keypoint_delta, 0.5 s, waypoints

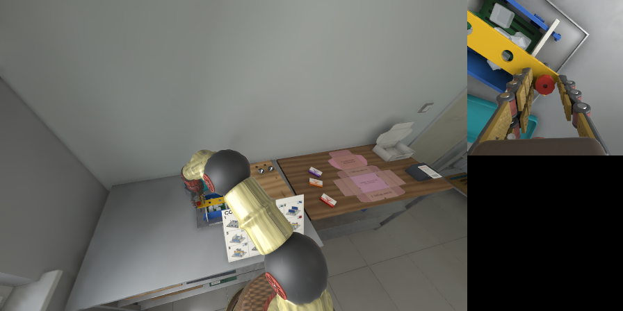R -202 858 489, -1 100 0, -62 0 -79, 35. Base. Camera 1833, 0 70 72, 100 0 0

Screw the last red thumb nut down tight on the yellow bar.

R500501501477500509522500488 B500500500
